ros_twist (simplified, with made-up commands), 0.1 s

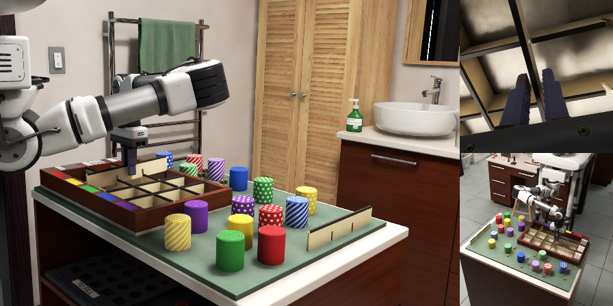R 615 213 83, 0 0 -100, 0 100 0, 15. Base. Camera -63 -834 405, 70 69 -22, 71 -71 3

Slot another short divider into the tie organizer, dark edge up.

twist: {linear: {x: 0.000, y: 0.000, z: 0.000}, angular: {x: 0.00, y: 0.00, z: 0.00}}
gripper: {position: 0.000}
cmd_vel: {linear: {x: 0.000, y: 0.000}, angular: {z: 0.00}}
